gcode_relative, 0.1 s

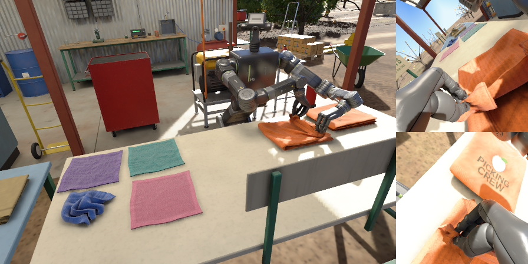R 356 119 871, 0 -36 -93, 0 93 -36, 1, tips 16 33 124, 22 49 125, 4 48 126, -13 48 122, -27 49 109. L 554 118 871, -1 -35 -94, 0 94 -35, 1, tips 15 -37 124, 21 -52 126, 4 -53 125, -13 -47 122, -28 -49 110. Base. Camera 1469 -784 1516, -85 22 -48, 28 96 -6

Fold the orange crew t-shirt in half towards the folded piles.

T1 G91 G1 X0.2 Y2.4 Z-5.1 A-0.9 B0.0 C0.0 S0.0
T2 G91 G1 X0.0 Y2.3 Z-5.0 A-0.9 B0.1 C0.0 S0.0
